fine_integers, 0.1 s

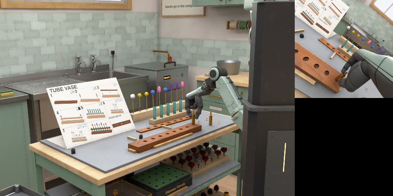R 420 249 95, 0 4 -100, 71 70 3, 9, tips 20 35 148, 22 72 150, 8 54 84, -13 50 75. Base. Camera -1382 484 592, 98 0 -22, 0 -100 -1
41997,24894,9499,-12046,-28888,-573,947,1997,3470,14780,2175,7238,14988,821,5416,8405,-1348,5038,7462,0,0,0

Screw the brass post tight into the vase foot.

42037,24869,9518,-12054,-28886,-569,583,697,3870,14780,3275,6938,14988,821,5408,8320,-1346,5037,7473,5,0,3
